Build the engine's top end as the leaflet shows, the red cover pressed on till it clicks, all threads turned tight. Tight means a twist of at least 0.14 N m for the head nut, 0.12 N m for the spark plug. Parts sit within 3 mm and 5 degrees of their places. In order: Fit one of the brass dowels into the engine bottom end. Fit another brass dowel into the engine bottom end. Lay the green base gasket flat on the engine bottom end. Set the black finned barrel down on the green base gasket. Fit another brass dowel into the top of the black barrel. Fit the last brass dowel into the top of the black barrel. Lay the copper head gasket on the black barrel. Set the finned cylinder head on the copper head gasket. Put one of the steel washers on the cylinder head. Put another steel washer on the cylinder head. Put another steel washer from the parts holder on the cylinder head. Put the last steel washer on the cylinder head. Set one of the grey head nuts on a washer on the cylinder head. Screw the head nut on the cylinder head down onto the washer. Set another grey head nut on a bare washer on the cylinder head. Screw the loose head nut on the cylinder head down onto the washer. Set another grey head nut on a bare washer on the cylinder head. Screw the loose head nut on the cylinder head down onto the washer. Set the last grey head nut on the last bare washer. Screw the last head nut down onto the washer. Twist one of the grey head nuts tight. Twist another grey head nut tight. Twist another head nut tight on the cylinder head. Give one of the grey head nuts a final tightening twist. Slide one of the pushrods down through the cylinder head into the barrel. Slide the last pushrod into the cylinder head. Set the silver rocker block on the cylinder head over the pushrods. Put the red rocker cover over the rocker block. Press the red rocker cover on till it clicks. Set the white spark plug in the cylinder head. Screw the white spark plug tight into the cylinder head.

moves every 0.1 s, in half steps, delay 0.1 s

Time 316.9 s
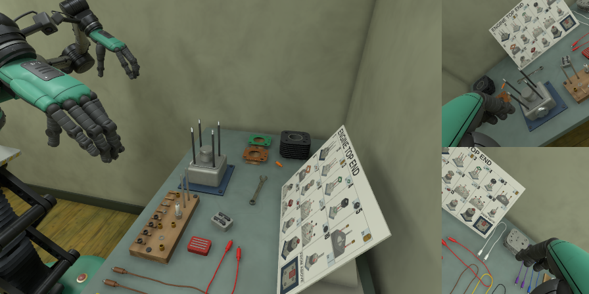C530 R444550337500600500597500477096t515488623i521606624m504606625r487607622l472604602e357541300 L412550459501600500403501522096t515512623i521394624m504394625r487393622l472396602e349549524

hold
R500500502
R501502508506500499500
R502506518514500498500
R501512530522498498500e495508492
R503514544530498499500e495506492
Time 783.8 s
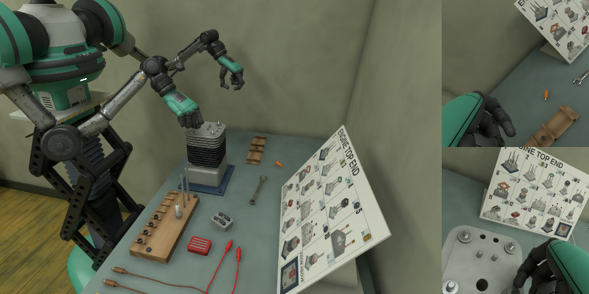C530 R473592440508599513582501442003t518534606i518559608m507545565r490542558l478541552e387585405 L509578502500600500410500544010t518471606i517436608m506457574r490460566l478461559e424568554

hold
R500502500
R500502500
R498502500
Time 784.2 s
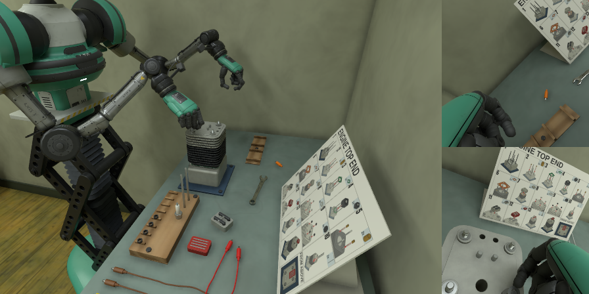C530 R473593439508599513582501442003t518534606i518559608m507545565r490542558l478541552e387585404 L509578502500600500410500544010t518471606i517436608m506457574r490460566l478461559e424568554

R498502500
hold
hold
hold
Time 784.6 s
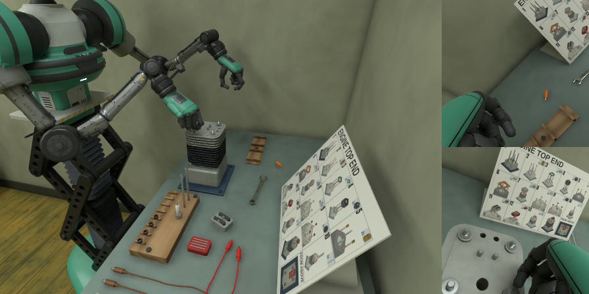C530 R473593440508599513582501442003t518534606i518559608m507545565r490542558l478541552e387585404 L509578502500600500410500544010t518471606i517436608m506457574r490460566l478461559e424568554

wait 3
R500500498
R500502498
R500506500
R500508500
R500508500
hold
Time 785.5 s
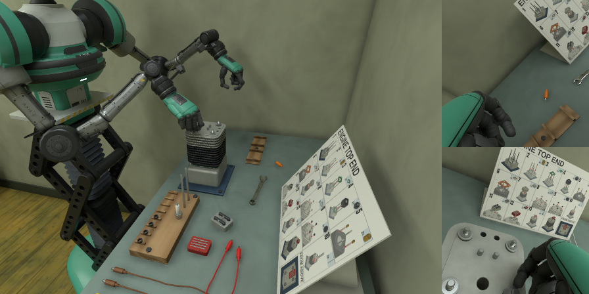C530 R473594439508599513582501442003t518534606i518559608m507545565r490542558l478541552e386585404 L509578502500600500410500544010t518471606i517436608m506457574r490460566l478461559e424568554

hold
hold
Rt500502499i500498499
R500498500t501500500i500499500
R500482500t500499500i500501500
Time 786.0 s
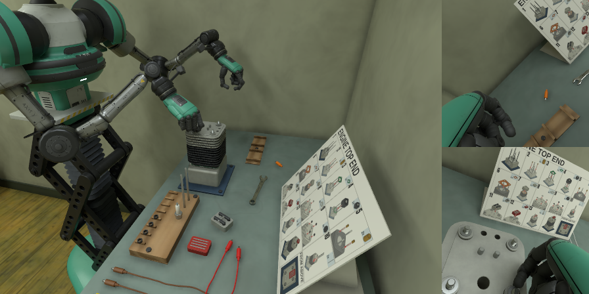C530 R473595439508599513582501442003t517534606i518559608m507545565r490542558l478541552e386585404 L509578502500600500410500544010t518471606i517436608m506457574r490460566l478461559e424568554

R500468500t500498500i500502500
R500474500t500497500i500503500
Rt500496500i500505500m500499503r500500502l500500502
Rt500498500m500499505
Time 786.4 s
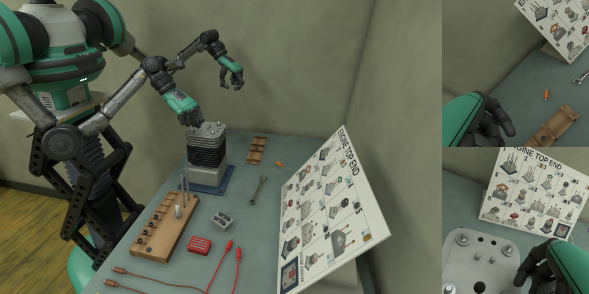C530 R473591439508599513582501442006t518531606i518561608m507545565r490542558l478541552e388584405 L509578502500600500410500544010t518471606i517436608m506457574r490460566l478461559e424568554

Rm499500506r500497504l501498505
R496500498t500501500m499500506r500498504l501499504
R482508484500502500500r500499502l500500503
R468518463498504500500m500500503r500500502l500500502
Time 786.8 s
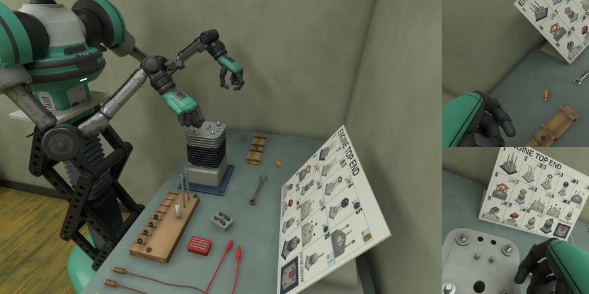C530 R473591439508599513582501442009t518530606i518564608m506544572r490540562l479539557e388584405 L509578502500600500410500544010t518471606i517436608m506457574r490460566l478461559e424568554

R457532438496502500500r500500502l500500502e448516447
R451542423496498502500e437510422
R450550413496494502500r500500502e428504413
R454552412496492502500r500500502e421498420
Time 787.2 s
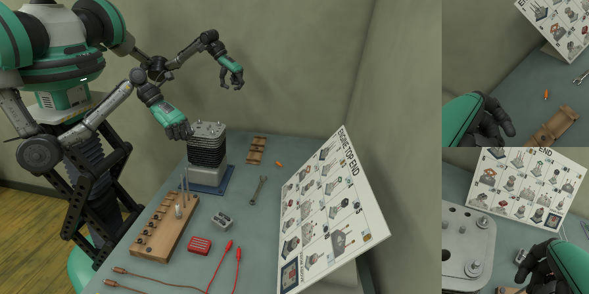C530 R463598426507599510582500442008t518530606i518564608m506544574r490540564l478540559e378587395 L509578503500600499410500544010t518471606i517436608m506457574r490460566l478461559e424568554

R456556414494490503500e417492427
R458556414494488503500
R461560416494486503500
R463564416494484503500
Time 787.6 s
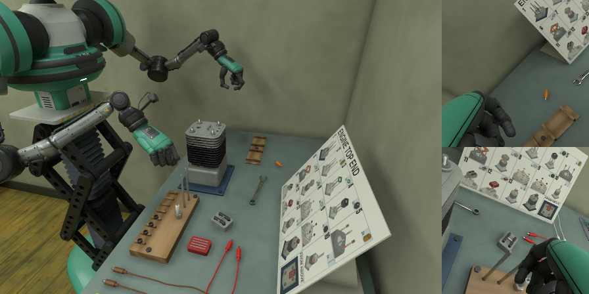C530 R454610408505600507586500449008t518530606i518564608m506544574r490540566l478540559e360585379 L509578502500600499410500544010t518471606i517436608m506457574r490460566l478461559e424568554

R467570419492482503500
R474574424492478503500
R483572437492476503500
R491566451494478503500
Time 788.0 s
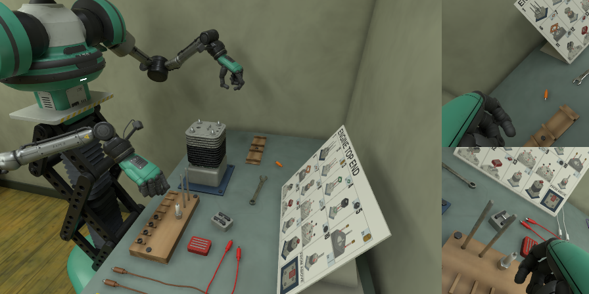C530 R447624392501600503593500462008t518530606i518564608m506544574r490540566l478540559e346578367 L509578502500600500410500544010t518471606i517436608m506457574r490460566l478461559e424568554

R494552464494482503500
R495536476496486502500
R499518488
hold
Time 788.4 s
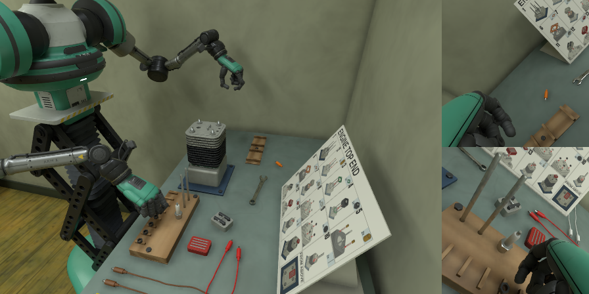C530 R446634385499600500597501474008t518530606i518564608m506544574r490540566l478540559e343574362 L509578502500600500410500544010t518471606i517436608m506457574r490460566l478461559e424568554

hold
hold
R509508505498494498500
R517518508498488498500
R515526506
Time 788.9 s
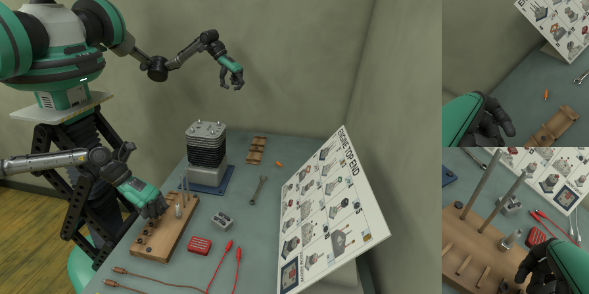C530 R447635385500600499597500475008t518530606i518564608m506544574r490540566l478540559e344574362 L509578502500600500410500544010t518471606i517436608m506457574r490460566l478461559e424568554

R506524503500496500500
R500516502
hold
R500500500
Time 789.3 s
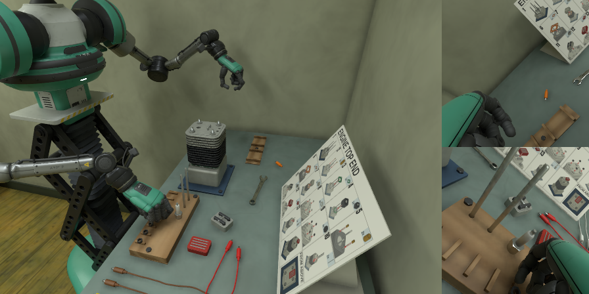C530 R449640386500600499598500480008t518530606i518564608m506544574r490540566l478540559e346575363 L509578502500600500410500544010t518471606i517436608m506457574r490460566l478461559e424568554

hold
Rt500502500i500497499
Rt500505500i500494499
Ri500495500
Ri500495500
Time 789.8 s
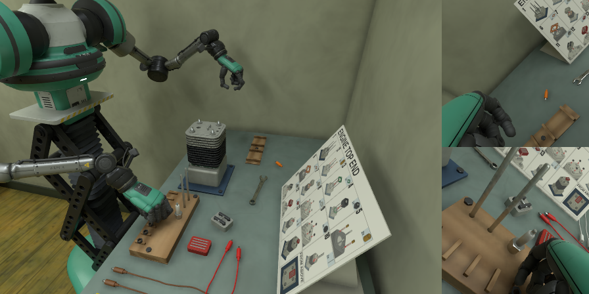C530 R449640386500600499598500480004t518533606i518561608m506544574r490540566l478540559e346575363 L509578502500600500410500544010t518471606i517436608m506457574r490460566l478461559e424568554

Rt500498500i500499500
Rt500499499i501497498m500500499r500500499
Rt500501498m500500497r500500497l501500497
Rt500503498i501496498
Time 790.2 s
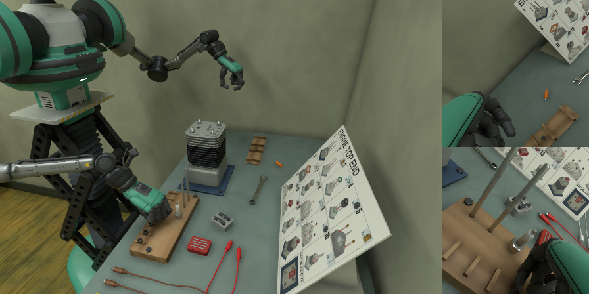C530 R449640386500600499598500480003t518533606i519559607m506544574r490540566l478540559e346575363 L509578502500600500410500544010t518471606i517436608m506457574r490460566l478461559e424568554

Rm500500497r500500497
Rt500502499i500497499m500500497r500500497l500500498
Rt500501500m500500497l500500498
R500498500m500500497r500501498l500501498
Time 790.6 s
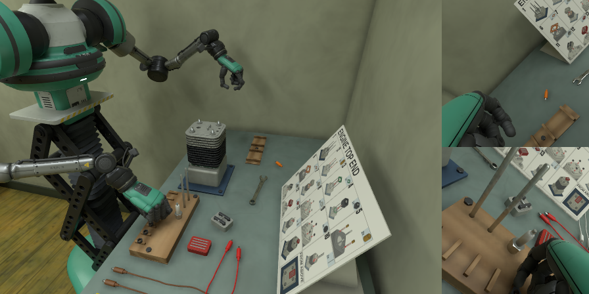C530 R449640386500600499598500480003t518533606i518559608m506544570r490540562l479540556e346575363 L509578502500600500410500544010t518471606i517436608m506457574r490460566l478461559e424568554

R500488500m500500499
R500474502e502490486
R502452504500496500500
R505430510500492500500
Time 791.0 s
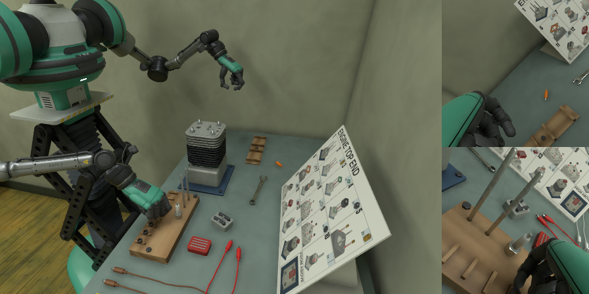C530 R449636386500600499598500480003t518533606i518559608m506544568r490541560l479541554e346574362 L509578502500600500410500544010t518471606i517436608m506457574r490460566l478461559e424568554

R508410519500486500500
R511404531500482500500
R519406546500484500500
R525414560500488500500
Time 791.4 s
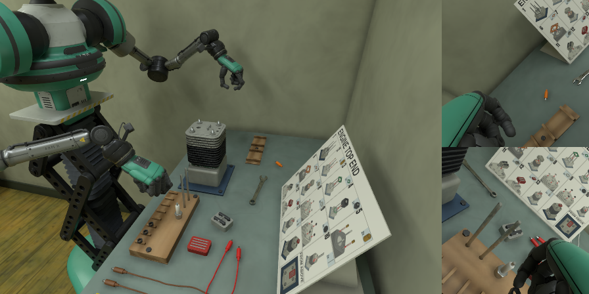C530 R451618391500600498599499490003t518533606i518559608m506544568r490541560l479541554e349570357 L509578502500600500410500544010t518471606i517436608m506457574r490460566l478461559e424568554

R532424571500492502500
R541432576
R552442575
R562450574
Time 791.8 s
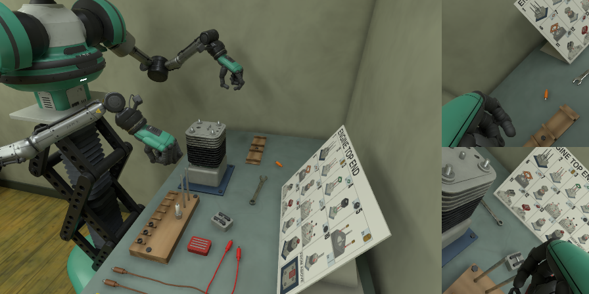C530 R458603405500600498600500494003t518533606i518559608m506544568r490541560l479541554e362575361 L509578502500600500410500544010t518471606i517436608m506457574r490460566l478461559e424568554

R570456571
R576462568
R580468566502502500500
R579470564
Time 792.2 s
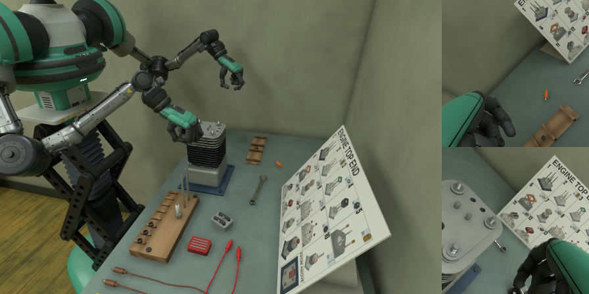C530 R474594419499600498600501494003t518533606i518559608m506544568r490541560l479541554e383577374 L509578502500600500410500544010t518471606i517436608m506457574r490460566l478461559e424568554

R571474557500504498500
R560478548t499503499e562468535
R544488533i501496499m500500499e546468515
R528496521r500501499e529476505
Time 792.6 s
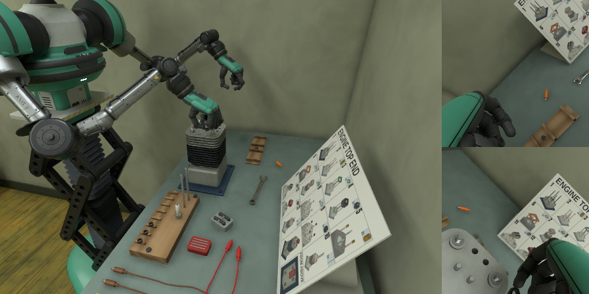C530 R489589431499600498600500492003t518533607i518558608m506544568r490541560l479541554e401570385 L509578503500600500410500544010t518471606i517436608m506457574r490460566l478461559e424568554

Rm500500498r500501498l500500499
R502500502i500497498m500500499r500501499
Rm500500501l500499500
Rr500500501
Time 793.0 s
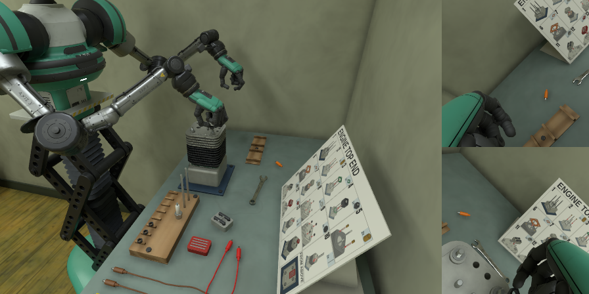C530 R490589432500600498600500492003t517533607i518558608m506544566r490542559l478541553e403569386 L509578502500600500410500544010t518471606i517436608m506457574r490460566l478461559e424568554

R500500500
R501504510500500502500
R502510518502500504500
R500508516
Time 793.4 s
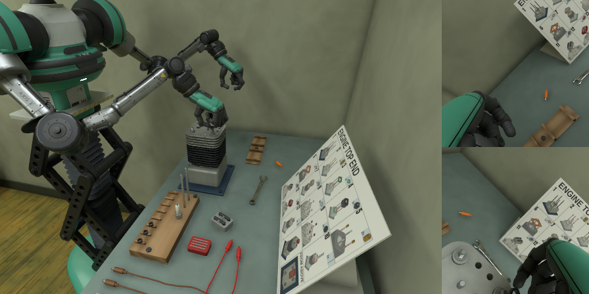C530 R491590434499600499600501492003t517533607i518558608m506544568r490542560l478540554e403569386 L509578502500600500410500544010t518471606i517436608m506457574r490460566l478461559e424568554

R499504508
R500502500
hold
R502502498
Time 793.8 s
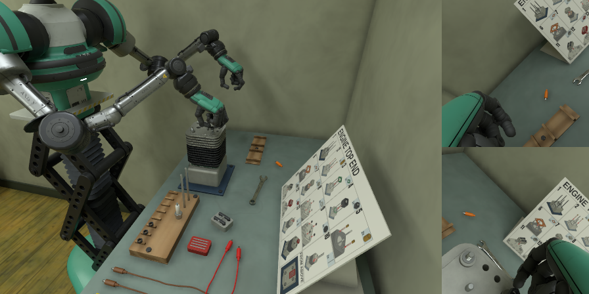C530 R491591435498600499600502492003t517533607i518558608m506544568r490542560l478540554e403570388 L509578503500600500410500544010t518471606i517436608m506457574r490460566l478461559e424568554

R502502498
hold
R500502498
R500502500
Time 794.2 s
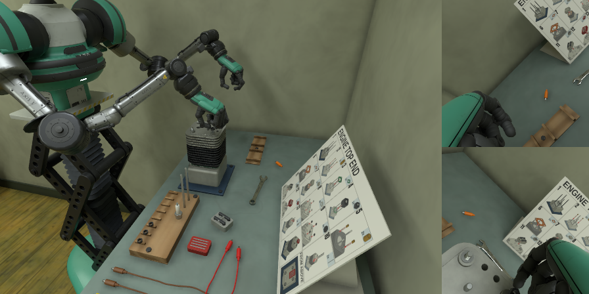C530 R491592435498600500600502492003t517533607i518558608m506544568r490542560l478540554e403570387 L509578502500600500410500544010t518471606i517436608m506457574r490460566l478461559e424568554

R500504500
R500502500
hold
hold
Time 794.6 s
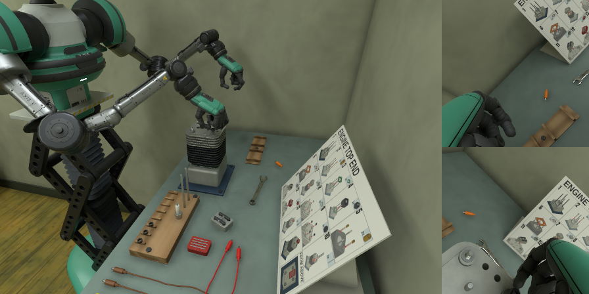C530 R491592435498600500600502492003t517533607i518558608m506544568r490542560l478540554e403570387 L509578502500600500410500544010t518471606i517436608m506457574r490460566l478461559e424568554

hold
hold
hold
R500500500
R500502500
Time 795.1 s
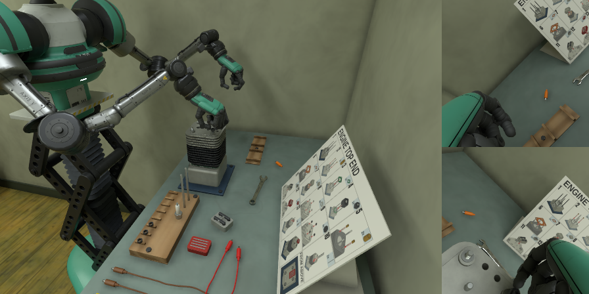C530 R491592435498600500600502492003t517533607i518558608m506544568r490542560l478540554e403570387 L509578502500600500410500544010t518471606i517436608m506457574r490460566l478461559e424568554

hold
hold
hold
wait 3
R500490498
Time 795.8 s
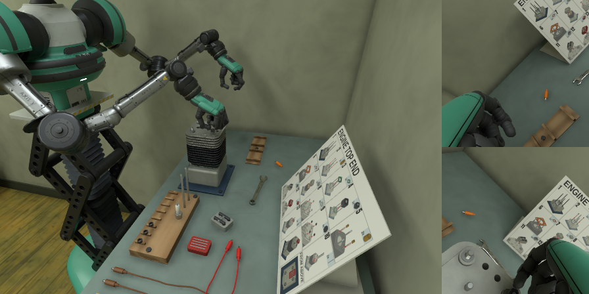C530 R491593435498600500600502492002t517533607i518558608m506544568r490542560l478540554e403570387 L509578502500600500410500544010t518471606i517436608m506457574r490460566l478461559e424568554

R499480494
R499478488t501502499i500498500l501500501
R496488486
R497496490t500501501i500498501m500500507r500498506l500499506
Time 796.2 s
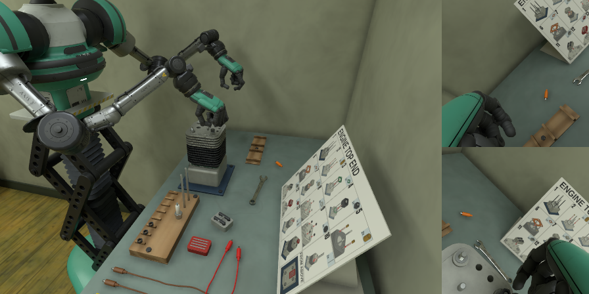C530 R491589433498600500600501492000t517536605i519555607m506544568r490542560l479540554e403569387 L509578503500600500410500544010t518471606i517436608m506457574r490460566l478461559e424568554

Rt500503501i501496501l500499505
hold
Rt500499500i500502500
R501506506t500493500i499510500
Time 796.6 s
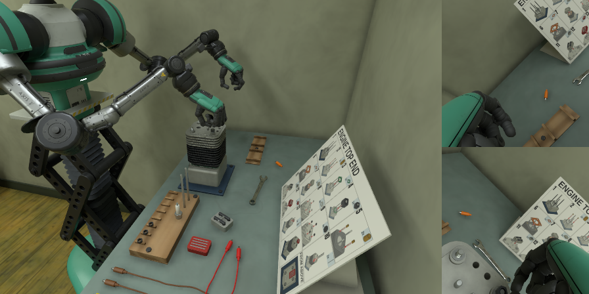C530 R491589432498600500600502492000t518538606i520552608m506544574r490540566l479539559e403569386 L509578502500600500410500544010t518471606i517436608m506457574r490460566l478461559e424568554

R500514514500500498500i498510500
R500520514
R499522508
R500516502
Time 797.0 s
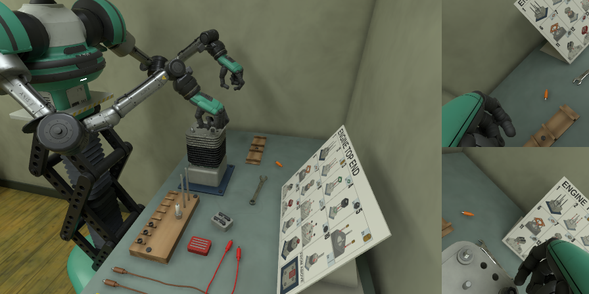C530 R491592434499600499600501492006t518532606i518562608m506544574r490540566l479539560e403570387 L509578502500600500410500544010t518471606i517436608m506457574r490460566l478461559e424568554

hold
R501502510
R501500524
R492498523
